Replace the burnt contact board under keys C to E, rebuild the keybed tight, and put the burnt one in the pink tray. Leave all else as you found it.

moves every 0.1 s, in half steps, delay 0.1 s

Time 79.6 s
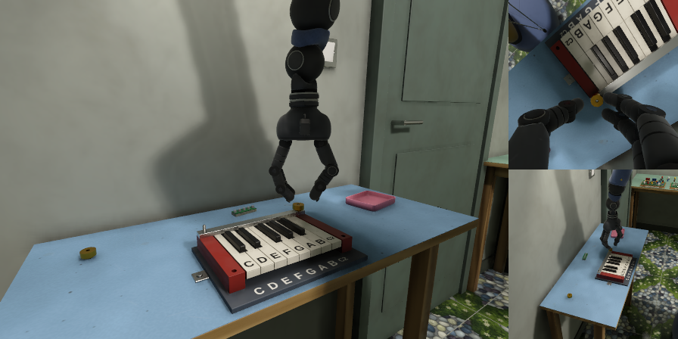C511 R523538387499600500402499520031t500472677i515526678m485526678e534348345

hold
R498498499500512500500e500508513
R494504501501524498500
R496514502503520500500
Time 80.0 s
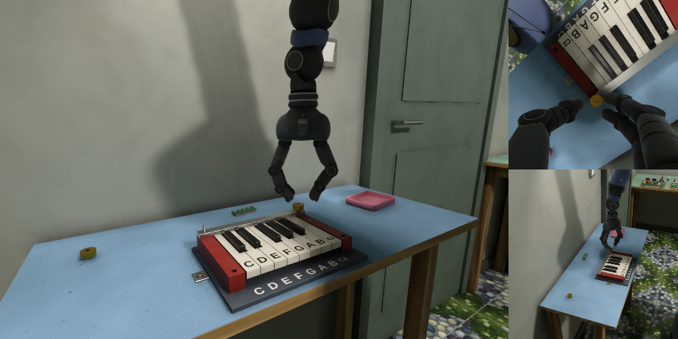C511 R522538387500600500404500529031t500472677i515526678m485526678e535349345

R498520499502512501500t500505500i500496500m500496500
R501518498500506500500t500506500i500495500m500495500
R501512498500502500500i500495500m500495500
R503504497t500506500i500495500m500495500
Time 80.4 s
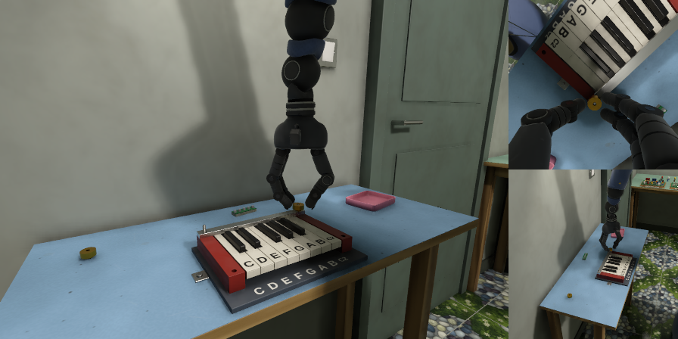C511 R521543387500600500406500534022t500477677i515522678m485522678e532352347

Rt500506500i500495500m500495500
Rt500501500i500495500m500495500
R501498498i500498500m500499500
Rt500507497i500496498m500496498
R503498500t500513495i500493497m500492497
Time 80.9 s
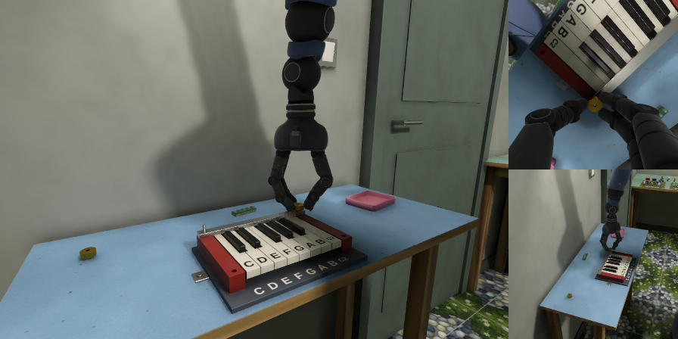C511 R521543387500600500406500534015t500480677i515518678m485519678e532353348

Rt500517493i500490496m500489496
Ri500490496
R501496498500494500500t500517493i500488495m500488495e498506512
R500496500500458500500t500519492i500487495m500486495e490510500
R502496501500420500500i500487495
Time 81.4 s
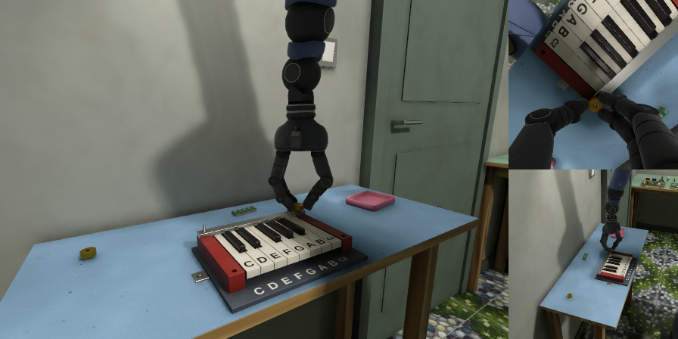C511 R521543387500600500404500529014t500482676i515517677m485518678e532353347

R500496500500406500500
R500496500500402500500e468520476
R500496500499402502500
R500496500497402500500
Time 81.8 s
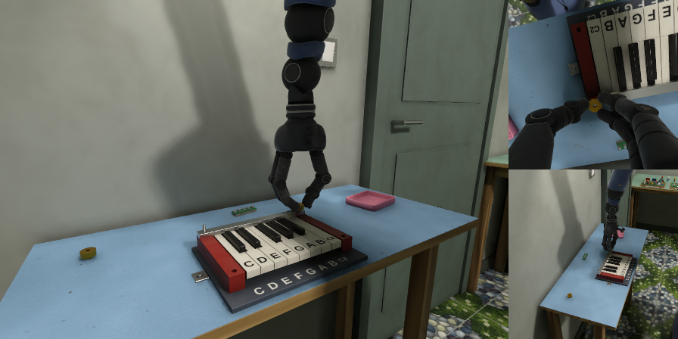C511 R522543387500600501413500451012t500482676i515517677m485517677e525356340

R500496497498402499500e470524473
R500496497500402500500
R500496497500402500500
R501496496498400499500e472526477
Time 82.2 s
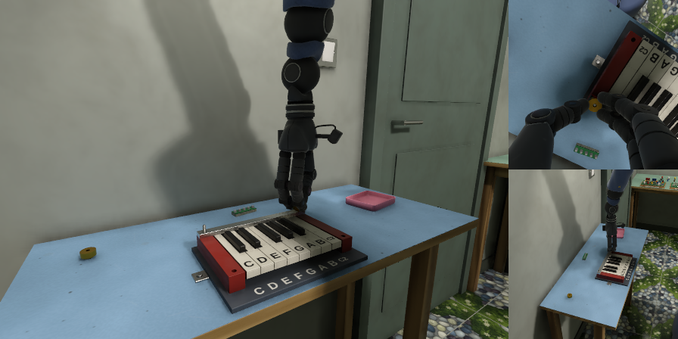C511 R521543388500600501461501408012t500482676i515516677m485517677e519360332

R501496496498400499500
R501496496497402500500
R501496496497402500500e474528481
R502496494498402499500
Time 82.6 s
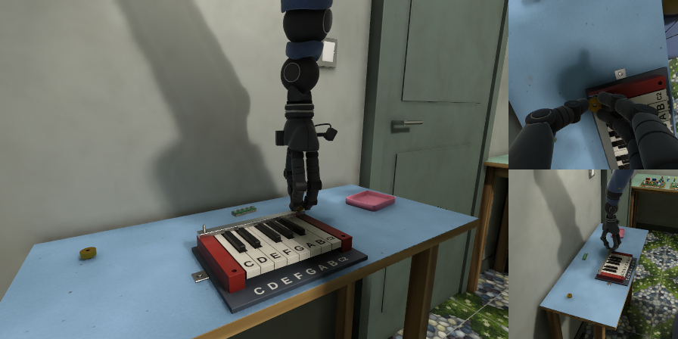C511 R521543388500600501543501410012t500482676i515516677m485516677e514364326

R502496494500402500500e474528479
R502496494498400499500
R504496495498402499500e477532481
R504496495498404499500
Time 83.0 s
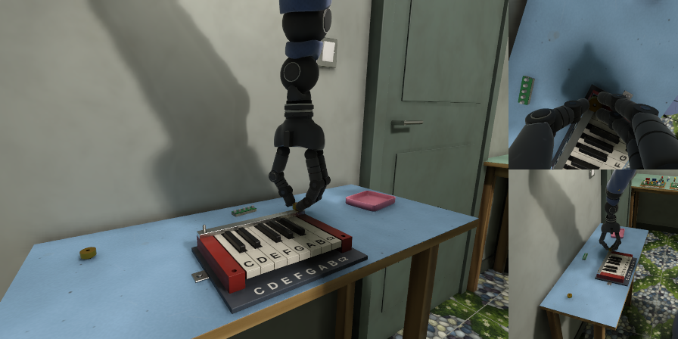C511 R520543387500600501593500464012t500482676i515516677m485516677e509369320

R504496495498402499500e478532482
R504496495498400499500
R505496497500402500500
R505496497500402500500e479532485
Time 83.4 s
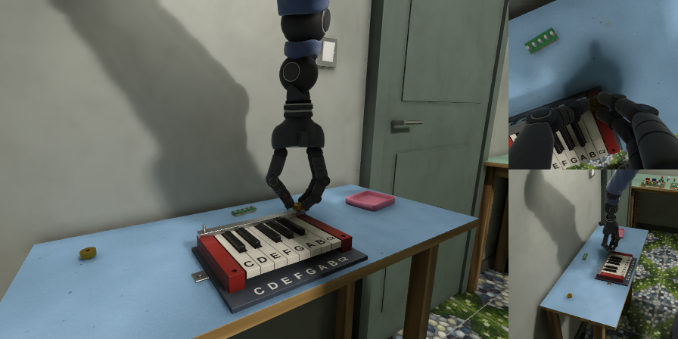C511 R520543387500600501596500528012t500482676i515517678m485516677e504376313

R505496497498402499500
R506496499498402499500
R506496499500402500500e481534485
R506496499500404500500
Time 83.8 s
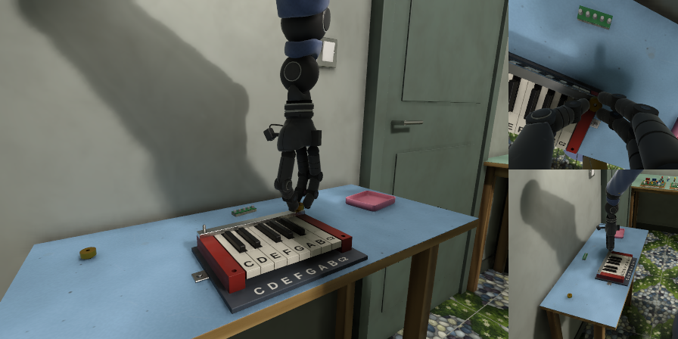C511 R521543386500600500551500586012t500482676i515517678m485516677e500381309

R504496501498406499500e483534489
R504496501498408499500
R503496500500408500500t500512495i500491497m500492497e486532489
R503496500500406500500t500503499i500498499m500498499
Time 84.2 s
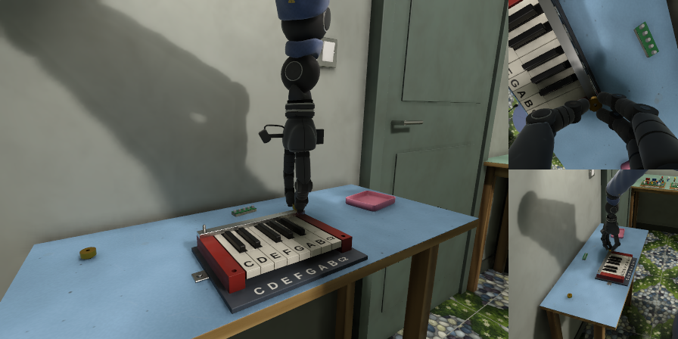C511 R521543386500600500482500598011t500483676i515517678m485516677e497388305

R502496501500410500500t500499500i500501500m500501500e486532491
R502496501500442500500t500498500i500502500m500502500
Rt500497500i500504500m500504500
Rt500496500i500506500m500506500
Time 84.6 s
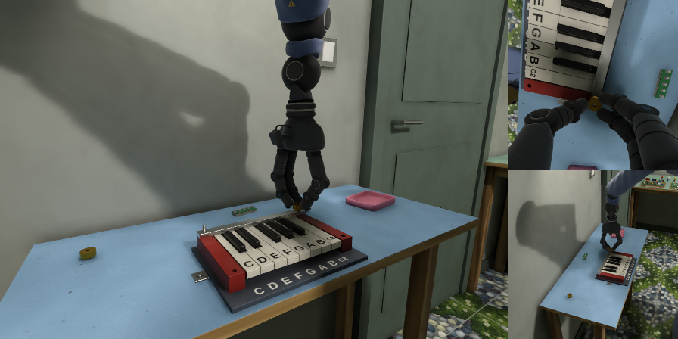C511 R522543387500600500435500576017t500479677i515519678m485518678e495391303

Rt500495499i500505500m500506500
hold
R501498498500504500500t500498500
R501496498500536500500
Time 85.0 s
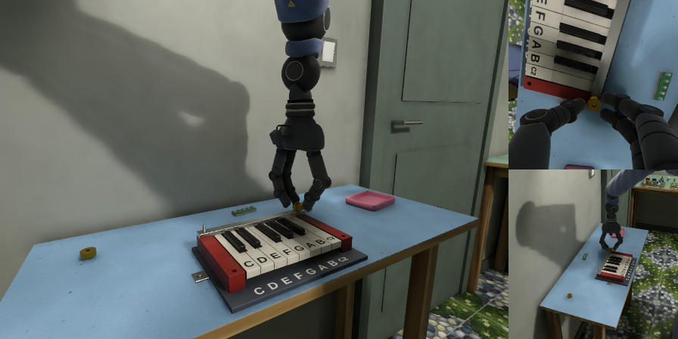C511 R521543387500600500435500576027t500475676i515523678m485524678e495391303

R503496497502572501500e509482518
R504496498502590501500
R503496500502592501500e512478523
R501496498502594501500
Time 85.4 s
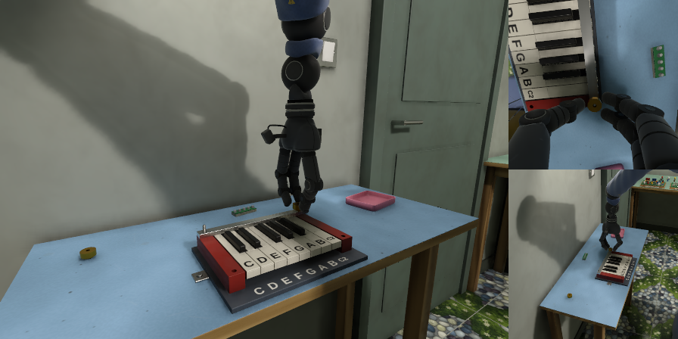C511 R521543387500600501492499600027t500474676i515524678m485524678e498386306

R501494498500594500500e512478523
R501494498500592500500
R501496498502594501500e515478525
R501496498502598501500
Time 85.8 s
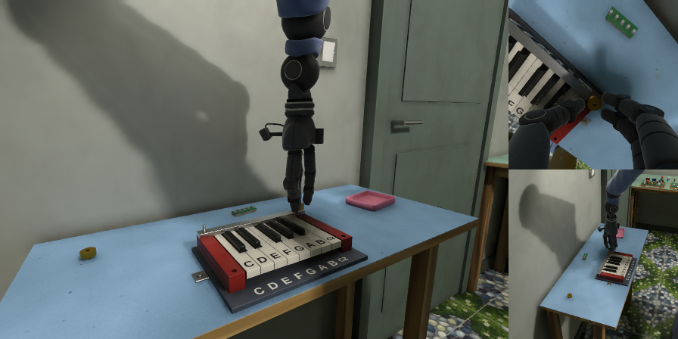C511 R521543387500600500553500585027t500474676i515524678m485524678e501379310

R503496500502598501500e516478528
R502496501502598501500
R502496501502598501500e516480528
R501496498500598500500
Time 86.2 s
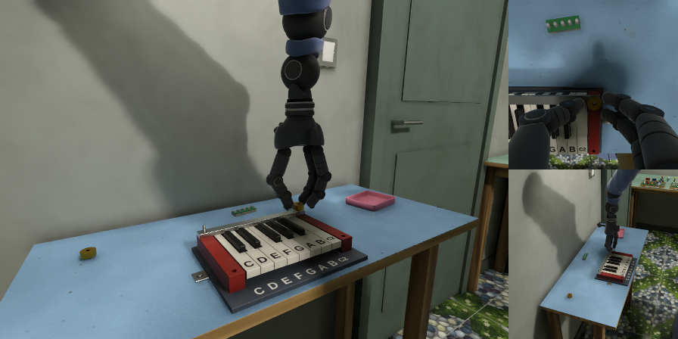C511 R521542387500600500597500526027t500474676i515524678m485524678e506373315

R503498500500596500500e518482532
R503498500502598501500
R503496500502598501500e519482531
R503494500502596501500
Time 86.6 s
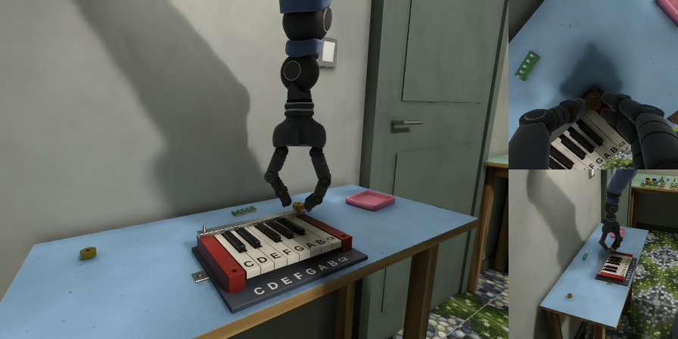C511 R521542387499600500583501445027t500474676i515524678m485524678e510367321

R503496500502596501500e519484534
R504498498500598500500
R504496498500598500500e521486535
R504496501500598500500
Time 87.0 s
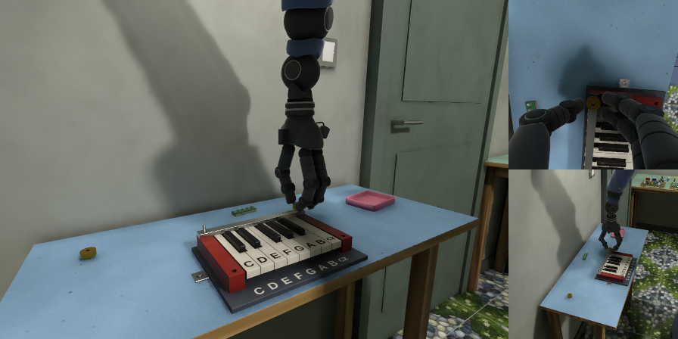C511 R521542387500600500524500403027t500474676i515524678m485524678e515362328

R504496498502598501500e522486536
R504498498502596501500
R503496497500596500500e522490536
R504498498500596500500
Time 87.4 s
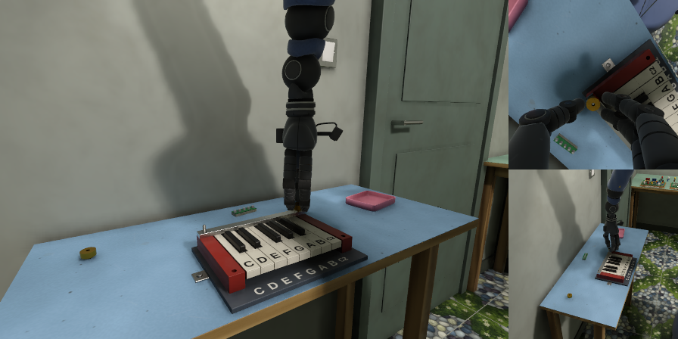C511 R521542387499600500460500409027t500474676i515524678m485524678e521358334

R504498498500598500500e524492537
R503498497502598501500e525492539
R503498497502598501500
R503498497500596500500t500504500i500496500m500497500e522496539
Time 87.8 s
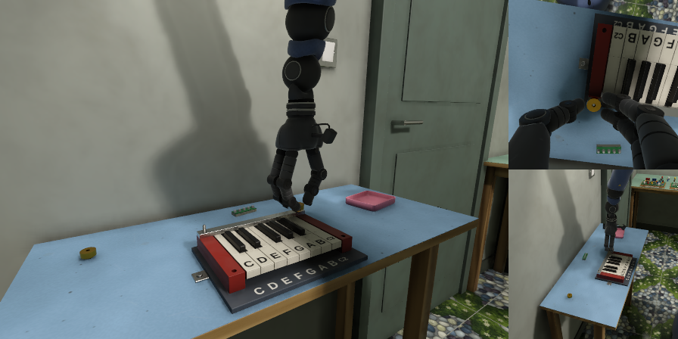C511 R521542387499600500408499461027t500474676i515524678m485524678e527354341

R501500498500596500500t500505500m500496500
R501500498502594501500i500496500e522500539
R503500497502564501500t500505500i500495500m500496500
R503496497500524500500t500505500m500496500
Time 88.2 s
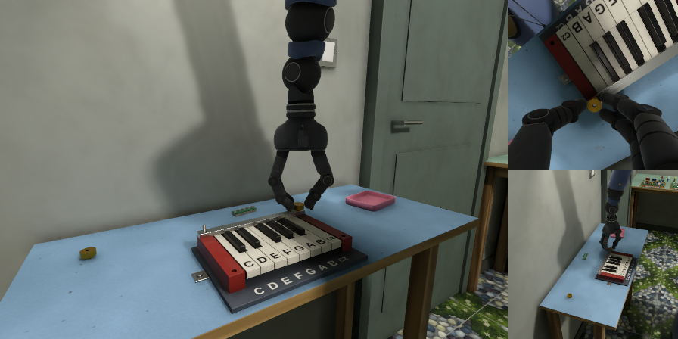C511 R521543387499600500405499530019t500479676i515520678m485521678e532352348

R501496498t500499500i500496500
Rt500499500i500495500m500501500
R501498498500496500500t500503499i500499500m500499500
R503498500500466500500t500510497i500496499m500495499
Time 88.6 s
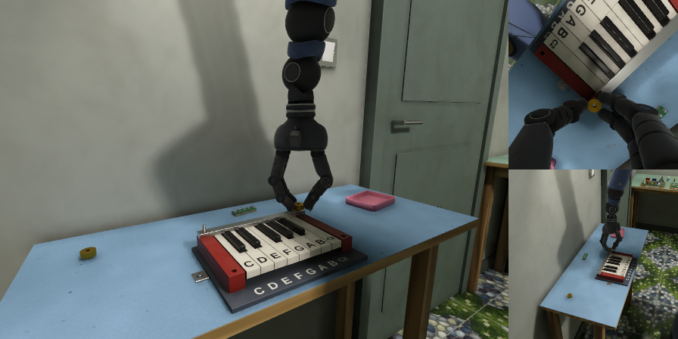C511 R521543387500600500406500534016t500479677i515516678m485519678e532352348

R503496500500428500500t500514495i500494497m500492497e475516483
R503496500500406500500t500511496i500494497m500494498
R502496501500402500500t500511496i500493497m500493497e469520478
R500496500500402500500t500513495i500492497m500491497
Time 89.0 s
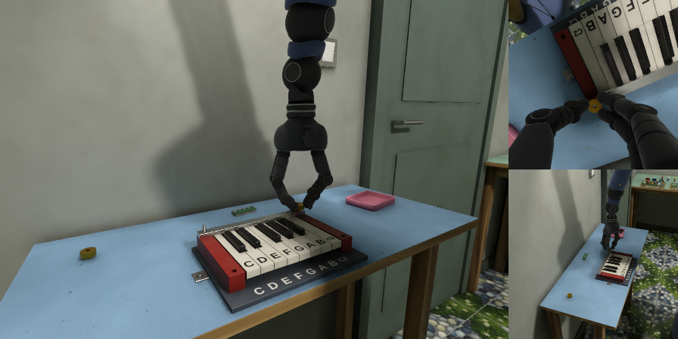C511 R522543387500600501402500479013t500482676i515515678m485518678e527355341

R500496500500404500500t500515494i500491496m500490496
R500496500498404499500t500516493e472524477
R500496500498402499500
R498496499499402502500
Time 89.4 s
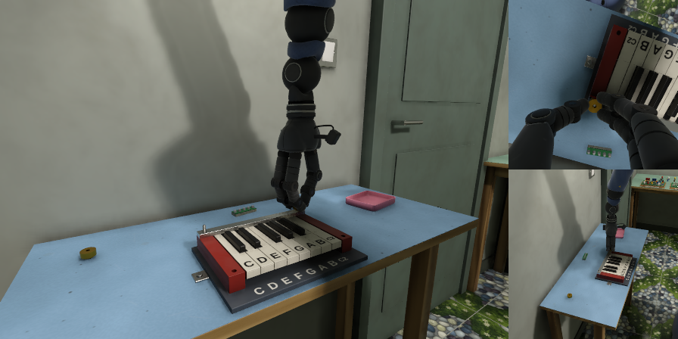C511 R522543387500600501450501414012t500482676i515515677m485517677e521359334

R500496497499402502500e474524479
R498496496498404499500
R498496496498402499500e472526477
R499496494500402500500
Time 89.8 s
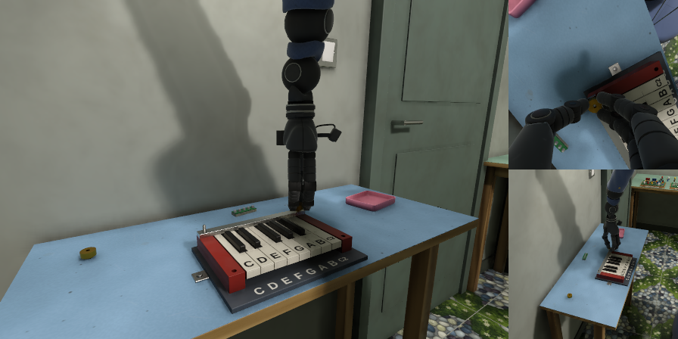C511 R521543388500600501522501402012t500482676i515515677m485517677e515363327

R499496494499402502500e475528480
R501496493498402499500
R502496494498402499500e477528481
R502496494498402499500
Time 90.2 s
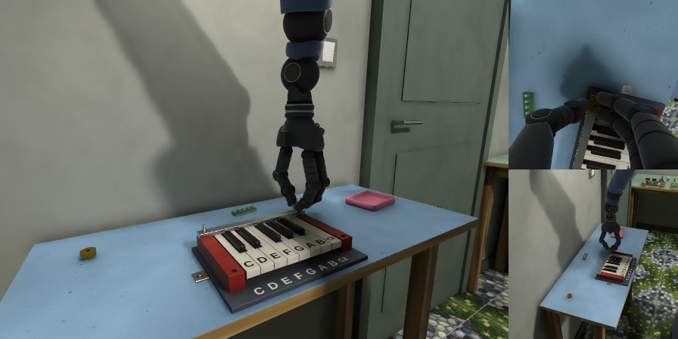C511 R521543388500600501583501444012t500482676i515515677m485517677e510368321

R504496493497402500500
R504496493498402499500e479532485
R505496494498402499500e478528482
R505496494498404499500e478532482
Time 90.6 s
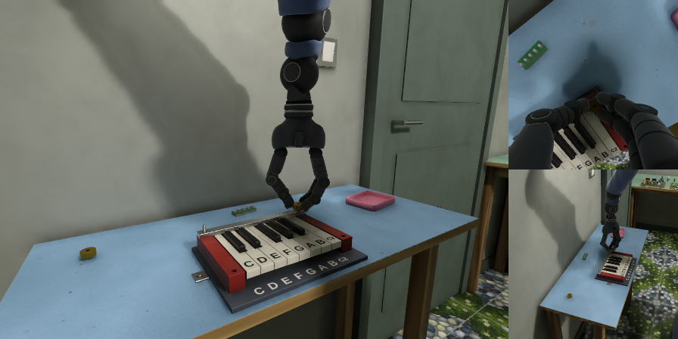C511 R520543387500600501599500516012t500482676i515515677m485517677e505374315

R505496494498404499500e480534484
R507496495498402499500e480534486
R508496496498402499500e479536485
R508496496498404499500e480534486
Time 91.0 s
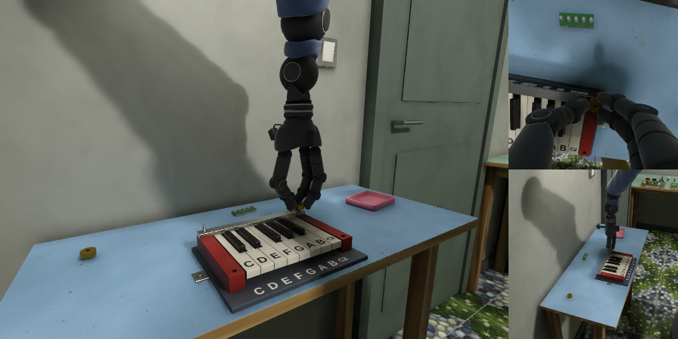C511 R521543387500600501562500579012t500482676i515516677m485518677e501380310

R507496498500406500500e483534489
R507496498500406500500
R506496499498406499500
R506496499498406499500t500511496i500492497m500492497e485532493
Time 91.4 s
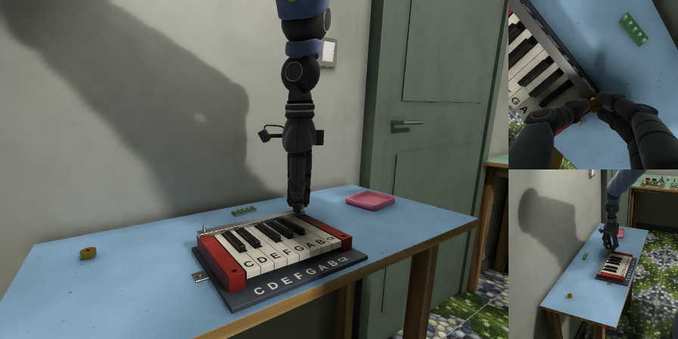C511 R521543386499600501502499600012t500483676i515516677m485518677e497387305

R504496501500408500500t500504499i500497499m500497499
R504496501500408500500t500499500i500501500m500501500e486532491
R504496501500436500500t500498500i500502500m500502500
R503496500500474500500t500497499i500504500m500503500
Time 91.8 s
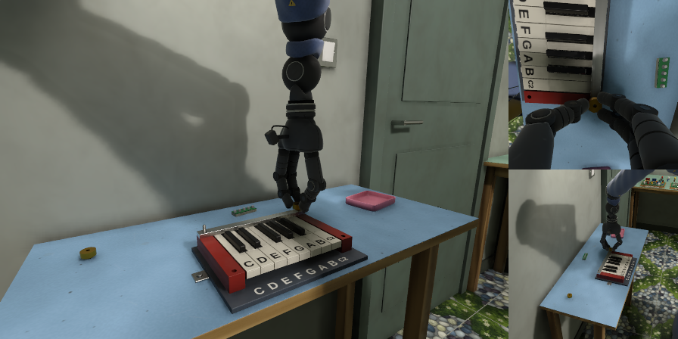C511 R522543386499600501437499577015t500480676i515517678m485519677e495391303

Rt500496500i500504500m500504500
R503498500500500500500t500497500i500504500m500504500
Ri500503500
R501496498500528500500t500498500i500503500m500501500
